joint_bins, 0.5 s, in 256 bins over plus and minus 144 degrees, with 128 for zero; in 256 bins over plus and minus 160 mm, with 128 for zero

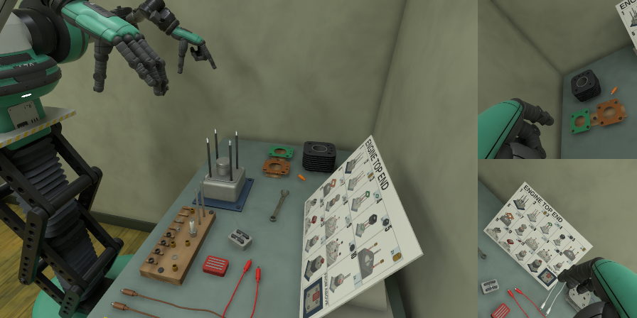R joints 61 27 -28 108 42 -110 30, 501 -137 458, 1 1 -100, 98 18 1, 96, tips 15 -12 123, 21 106 124, 4 106 125, -13 107 122, -28 104 102. L joints -52 91 65 132 60 -79 65, 422 343 392, 9 4 -100, -93 -36 -10, 72, tips 15 12 123, 15 -105 124, 6 -43 74, -10 -40 66, -21 -39 60. Torso joints 392. Base. Camera 816 -555 582, -23 84 -49, 96 26 -1

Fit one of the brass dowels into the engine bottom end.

128 128 128 128 128 128 128 255 128 128 128 128 128 128 128 128 128 128 128 128 128 128 128 151 116 96 132 110 127 144 190 128 128 128 128 128 128 128 128 128 128 128 128 128 128 128 128 128 128 128
